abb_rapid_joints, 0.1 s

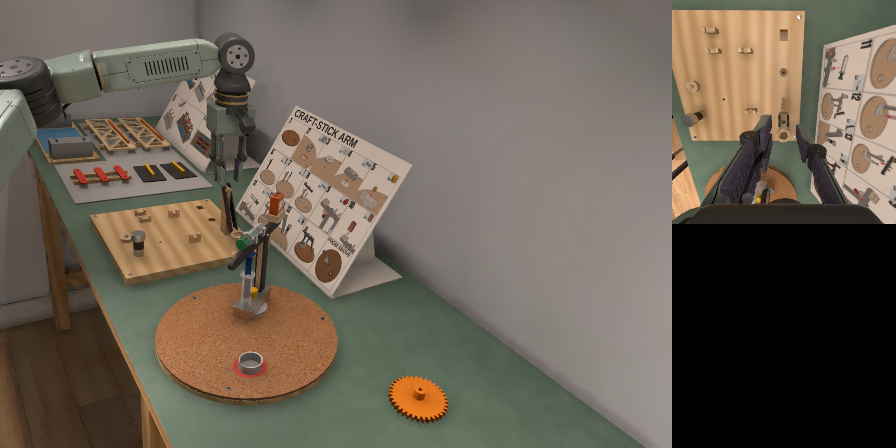R joints -52 105 81 78 76 101 77, 791 106 145, 0 0 -100, 96 -29 0, 31. Torso joints 608. Base. Camera 82 -665 560, 74 51 -44, 61 -78 13
MoveAbsJ [-51.6,105.4,80.9,78.4,76.5,101.4,77.4], vmax, fine, tool0;
g_MoveTo 30.5;
Set_torso [608.0];
Set_base [0.0,0.0,0.0];

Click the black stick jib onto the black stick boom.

MoveAbsJ [-52.3,103.6,82.2,80.5,77.7,99.5,76.6], vmax, fine, tool0;
g_MoveTo 24.6;
Set_base [-0.2,0.0,0.0];
